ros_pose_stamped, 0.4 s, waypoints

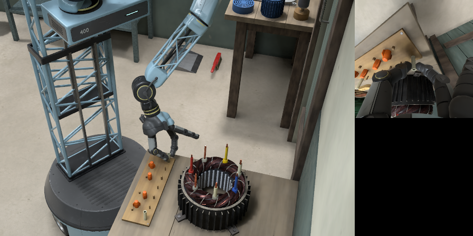R 535 39 853, 42 7 -91, -4 100 5, 8, tips 0 -17 176, 30 124 157, 0 14 179, -30 125 157. Base. Camera 1484 -677 2140, -57 46 -68, 62 78 1
pose: {position: {x: 0.5352, y: 0.0390, z: 0.8531}, orientation: {x: -0.015, y: 0.976, z: 0.031, w: 0.215}}
gripper: {position: 0.0083}
thumb: {thumb_x: 0.0000, thumb_y: -0.0173, thumb_z: 0.1764}
index: {index_x: 0.0303, index_y: 0.1244, index_z: 0.1573}
middle: {middle_x: 0.0000, middle_y: 0.0143, middle_z: 0.1792}
ring: {ring_x: -0.0303, ring_y: 0.1246, ring_z: 0.1571}
base: {forward: 0.0000, left: 0.0000, turn_left: 0.000}

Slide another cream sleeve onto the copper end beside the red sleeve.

pose: {position: {x: 0.5346, y: 0.0384, z: 0.8576}, orientation: {x: -0.014, y: 0.976, z: 0.030, w: 0.214}}
gripper: {position: 0.0000}
thumb: {thumb_x: 0.0000, thumb_y: -0.0104, thumb_z: 0.1734}
index: {index_x: 0.0303, index_y: 0.1154, index_z: 0.1654}
middle: {middle_x: 0.0000, middle_y: 0.0027, middle_z: 0.1738}
ring: {ring_x: -0.0303, ring_y: 0.1160, ring_z: 0.1647}
base: {forward: 0.0003, left: 0.0000, turn_left: 0.001}
